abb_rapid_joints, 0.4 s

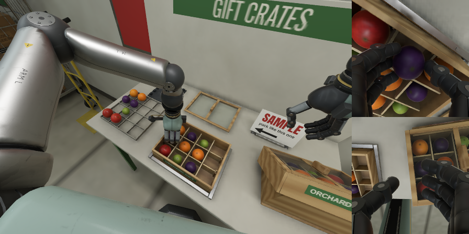R joints 150 51 -133 119 -81 34 -108, 439 -311 276, -1 0 -100, -26 -97 0, 30, tips 0 -24 144, 23 23 146, 0 23 146, -23 23 146. L joints 108 24 -114 114 -68 8 6, 457 95 79, 0 1 -100, 99 14 0, 41, tips 0 27 144, 23 -21 145, 0 -31 147, -23 -23 146. Torso joints 736. Base. Camera 131 14 608, 63 13 -77, 20 -98 0
T_ROB_R: MoveAbsJ [150.3,50.7,-133.3,118.8,-81.0,34.1,-108.3], vmax, fine, tool0;
T_ROB_R: g_MoveTo 29.6;
T_ROB_R: Set_thumb [0.0,-24.5,144.4];
T_ROB_R: Set_index [23.0,22.8,146.3];
T_ROB_R: Set_middle [0.0,22.8,146.3];
T_ROB_R: Set_ring [-23.0,22.8,146.3];
T_ROB_L: MoveAbsJ [108.0,24.1,-114.4,114.0,-68.5,8.3,5.8], vmax, fine, tool0;
T_ROB_L: g_MoveTo 40.5;
T_ROB_L: Set_thumb [0.0,27.2,144.4];
T_ROB_L: Set_index [23.0,-20.8,145.5];
T_ROB_L: Set_middle [0.0,-31.0,147.2];
T_ROB_L: Set_ring [-23.0,-22.8,145.9];
Set_torso [735.6];
Set_base [0.0,0.0,0.0];

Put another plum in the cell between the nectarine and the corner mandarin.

T_ROB_R: MoveAbsJ [150.3,50.7,-133.3,118.9,-81.0,34.1,-108.3], vmax, fine, tool0;
T_ROB_R: g_MoveTo 29.9;
T_ROB_R: Set_thumb [0.0,-24.9,144.5];
T_ROB_R: Set_index [23.0,23.2,146.4];
T_ROB_R: Set_middle [0.0,23.2,146.4];
T_ROB_R: Set_ring [-23.0,23.2,146.4];
T_ROB_L: MoveAbsJ [107.2,24.2,-114.8,113.9,-68.0,7.2,5.6], vmax, fine, tool0;
T_ROB_L: g_MoveTo 25.8;
T_ROB_L: Set_thumb [0.0,18.3,142.0];
T_ROB_L: Set_index [23.0,-20.6,145.5];
T_ROB_L: Set_middle [0.0,-18.5,144.6];
T_ROB_L: Set_ring [-23.0,-21.9,145.3];
